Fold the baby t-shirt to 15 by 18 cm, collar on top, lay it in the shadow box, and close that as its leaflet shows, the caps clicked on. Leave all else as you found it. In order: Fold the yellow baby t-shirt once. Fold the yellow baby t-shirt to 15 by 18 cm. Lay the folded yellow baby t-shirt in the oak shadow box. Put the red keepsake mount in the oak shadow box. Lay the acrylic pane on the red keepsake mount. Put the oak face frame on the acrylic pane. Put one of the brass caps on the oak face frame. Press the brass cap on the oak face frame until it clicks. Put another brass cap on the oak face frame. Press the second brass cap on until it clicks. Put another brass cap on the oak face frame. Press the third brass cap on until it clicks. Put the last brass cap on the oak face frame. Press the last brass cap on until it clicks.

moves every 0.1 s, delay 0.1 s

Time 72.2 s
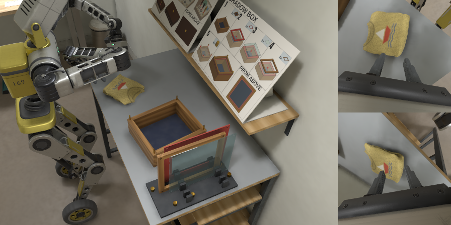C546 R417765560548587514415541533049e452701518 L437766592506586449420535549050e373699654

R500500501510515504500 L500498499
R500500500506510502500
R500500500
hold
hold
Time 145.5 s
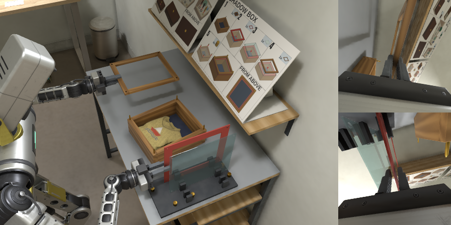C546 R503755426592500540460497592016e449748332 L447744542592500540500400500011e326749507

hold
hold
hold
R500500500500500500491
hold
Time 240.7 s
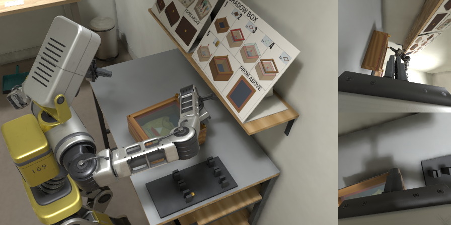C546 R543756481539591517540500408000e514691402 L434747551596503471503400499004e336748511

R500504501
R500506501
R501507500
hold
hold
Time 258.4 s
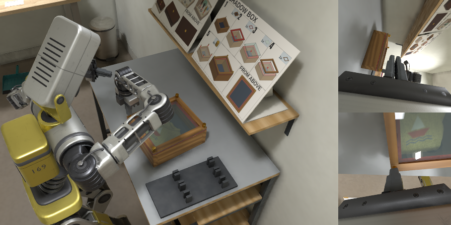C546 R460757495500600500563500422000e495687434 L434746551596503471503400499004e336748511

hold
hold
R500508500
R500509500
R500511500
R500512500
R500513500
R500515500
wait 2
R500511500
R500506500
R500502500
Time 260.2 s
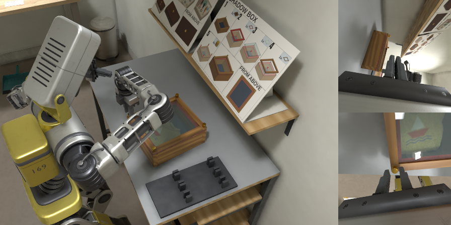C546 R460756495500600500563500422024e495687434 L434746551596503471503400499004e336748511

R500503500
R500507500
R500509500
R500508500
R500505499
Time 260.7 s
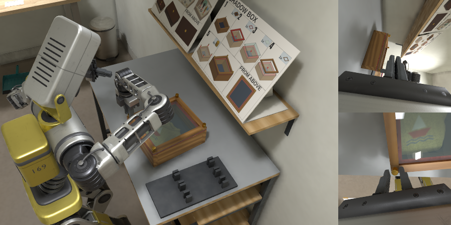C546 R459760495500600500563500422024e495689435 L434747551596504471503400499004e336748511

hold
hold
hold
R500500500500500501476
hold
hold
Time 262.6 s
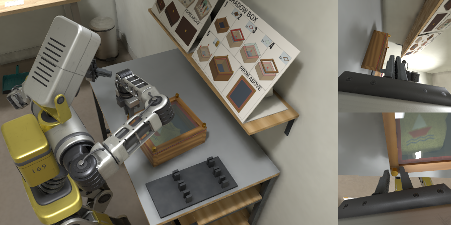C546 R459760495500600500563500422026e495689434 L434747551596503471503400499004e336748511

hold
R500500500
R500499500
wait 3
R500490500500500500503 L500500500500500500508
R500480500500500500508 L500500500500500500513
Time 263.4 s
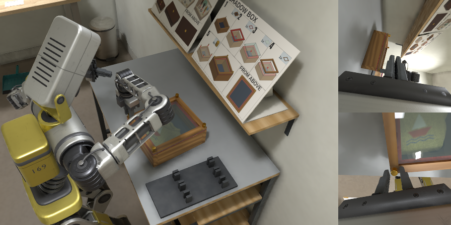C546 R459758495500600500563500422028e495688434 L434747551596503471503400499008e336748511

R501475499
R501475497500501500504 L500500500500500500504
R504480490500502500500
R508487482500502500505e510487484 L500500500500500500505
R512491473500502500500
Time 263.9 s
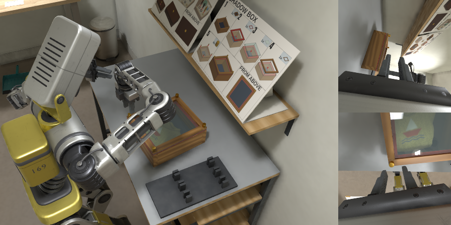C546 R461747491500600500561500421043e498681429 L434747551596503471503400499026e336748511

R516492466500502500505 L500500500500500500504
R519493460500502500500
R520494456499502500504 L500500500500500500505
R521496455499503500500
R521497455500503500504e516496453 L500500500500500500504
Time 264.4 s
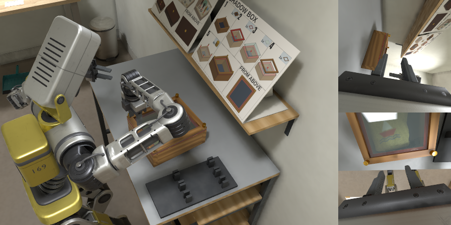C546 R471743468500600500557500418052e509678407 L434747551596503471503400499035e336748511

R520498457e512497454
R518499461499502500500 L500499500500500500504
R518500464499502500500 L500500500
R518501465499502500505 L500500500500500500505
R518500465
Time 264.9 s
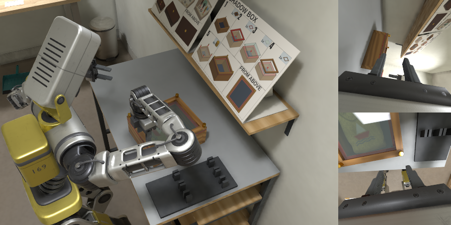C546 R481743446500600500554501416061e514679382 L434747551596503471503400499048e336749511

R518500466500502500500 L500500500500500500504
R518500465e495506457
R518500465499502500505 L500500500500500500505
R518500466499502500500
R519500466 L500500500500500500504
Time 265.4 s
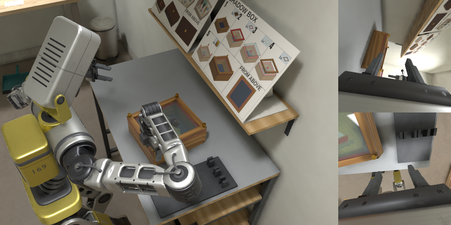C546 R491743427499600500551501414066e511684357 L434747551596503471503400499057e336748511

R519500465500502499500
R518500466500502499504 L500500500500500500505
R516500470499501500500
R514500476499501500500 L501501500500500500504
R511500483
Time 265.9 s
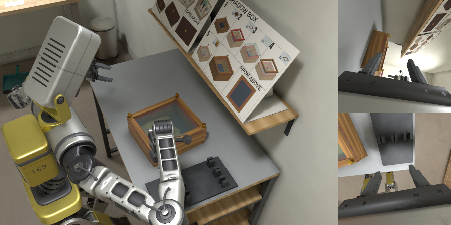C546 R500743410500600500549500413070e501692337 L434747551596503471503400499070e336749511

R507500488500501500500 L500500500
R503500494
hold
R500500500
hold
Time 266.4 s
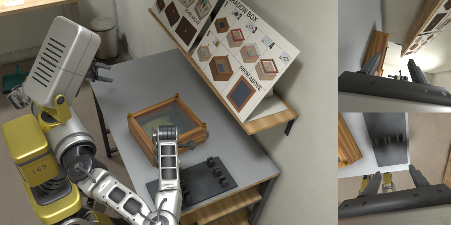C546 R502743406500600500548500412070e499694334 L434747551596503471503400499070e336749511

hold
hold
hold
hold
hold
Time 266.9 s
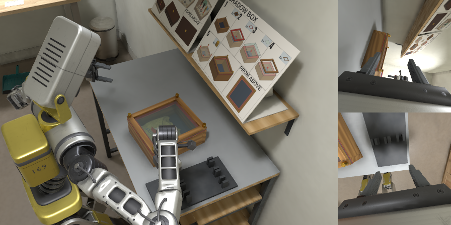C546 R501743406500600500548500412070e499694334 L434747551596503471503400499070e336749511

done
